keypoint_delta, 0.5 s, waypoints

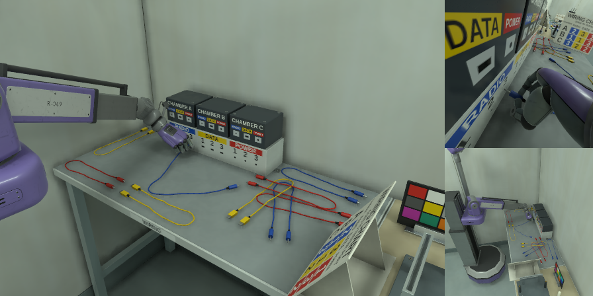R -153 644 1233, 23 92 32, 81 0 -59, 0, tips 18 36 104, 19 59 104, 7 32 73, -8 30 66, -17 31 59. Base. Camera 1423, -1 46 89, 100 2 0

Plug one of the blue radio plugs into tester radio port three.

R499496504t500505497i501494496m500500498r499499497l501500500 B500500500
